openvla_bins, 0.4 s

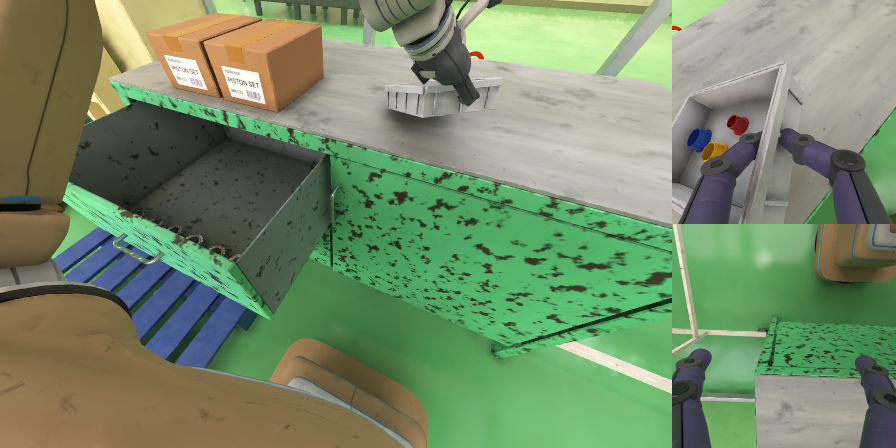R 544 17 5, 0 61 79, -90 -34 26, 126, tips 0 -74 146, 0 74 147. L 221 -226 394, 67 7 73, 37 83 -42, 0, tips 0 3 144, 0 -11 148. Camera 281, 0 -61 -79

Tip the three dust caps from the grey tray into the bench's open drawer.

128 128 128 128 128 128 255 128 128 128 128 128 128 62 126 98 118 130 117 0 128 129 128 128 129 126
